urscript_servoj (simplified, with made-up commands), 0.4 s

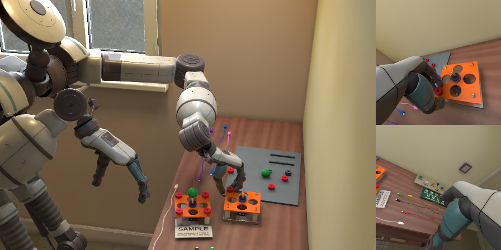R joints 83 65 -30 126 -113 98 -135, 618 -332 318, 0 0 -100, 100 0 0, 119, tips 21 -14 152, 30 130 154, 6 130 155. L joints 109 35 -95 103 49 -100 116, 766 137 71, 3 1 -100, -66 -75 -3, 28, tips 21 -34 153, 34 -82 155, 9 -82 155. Torso joints 465. Base. Camera 1216 -1279 1059, -35 82 -45, 92 40 1
right: servoj([1.4462, 1.1410, -0.5233, 2.1964, -1.9654, 1.7119, -2.3557])
right: rq_move(0)
right: set_thumb([0.021, -0.014, 0.152])
right: set_index([0.030, 0.130, 0.154])
right: set_middle([0.006, 0.130, 0.155])
left: servoj([1.9048, 0.6112, -1.6591, 1.8012, 0.8561, -1.7528, 2.0291])
left: rq_move(195)
left: set_thumb([0.021, -0.034, 0.153])
left: set_index([0.034, -0.082, 0.155])
left: set_middle([0.009, -0.082, 0.155])
set_torso([0.465])
set_base([0.000, 0.000, 0.0000])

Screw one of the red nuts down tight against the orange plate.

right: servoj([1.4467, 1.1393, -0.5233, 2.1962, -1.9655, 1.7120, -2.3548])
left: servoj([2.0250, 0.4273, -1.8157, 1.5099, 1.3090, -1.9329, 2.6408])
left: rq_move(199)
left: set_middle([0.009, -0.080, 0.155])
